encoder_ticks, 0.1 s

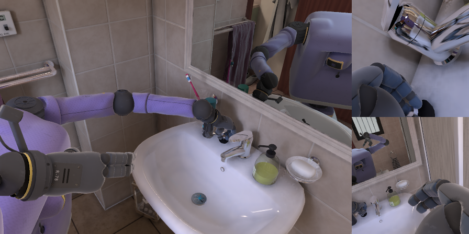R joints 112 39 -44 131 -97 90 -59, 405 -65 1202, 7 79 -61, 99 -13 -6, 83, tips 17 -11 104, 26 92 107, 7 92 107. L joints 87 37 -71 56 40 -62 29, 749 420 858, 3 30 -95, -98 -16 -9, 8, tips 17 -27 105, 26 -51 106, 7 -51 106. Torso joints 228. Camera 524 -414 1531, 3 82 -57, 100 -3 1
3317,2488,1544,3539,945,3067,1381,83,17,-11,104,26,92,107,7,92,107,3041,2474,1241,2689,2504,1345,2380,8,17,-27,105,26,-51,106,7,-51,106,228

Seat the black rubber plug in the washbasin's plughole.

3318,2488,1544,3540,945,3067,1382,83,17,-11,104,26,92,107,7,92,107,3043,2484,1243,2716,2503,1327,2388,0,19,-45,99,26,-39,101,7,-44,103,228
